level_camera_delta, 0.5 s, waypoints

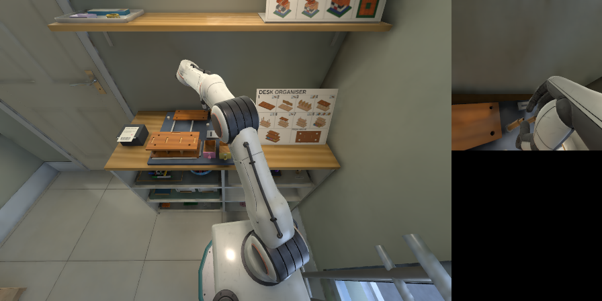R -85 537 790, 2 100 2, 63 -3 77, 10, tips 24 44 155, 25 89 157, 9 61 105, -14 57 94, -30 55 84. Base. Camera 655, 0 77 64, 100 0 0

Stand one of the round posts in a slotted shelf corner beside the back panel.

R501524499500500500499t500500500i500500500m500501500r500500500l500501499 B500500500
